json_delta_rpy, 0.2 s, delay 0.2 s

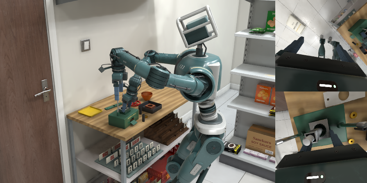R 465 -131 105, 30 -13 -95, -41 -91 0, 56. L 442 237 354, 0 0 -100, 0 -100 0, 110. Base. Camera 184 1636 904, 11 -93 -35, -99 -11 0

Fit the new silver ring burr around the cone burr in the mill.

{"right": {"position": {"x": 0.5, "y": 0.0, "z": -1.6}, "grip": 0.69}}
